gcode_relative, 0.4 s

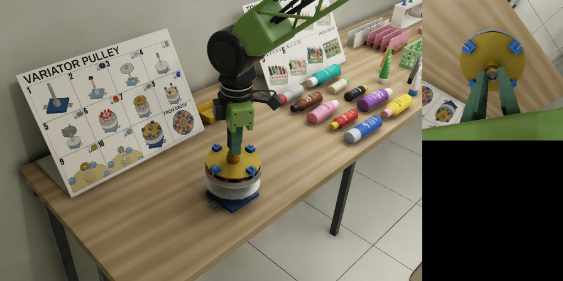R 915 12 930, 0 0 -100, -77 64 0, 18. Base. Camera 486 640 1495, 50 -64 -58, -79 -62 0

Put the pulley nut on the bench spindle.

G91 G1 X0.2 Y-0.3 Z-0.2 A-0.2 B0.3 C-35.7 S9.4
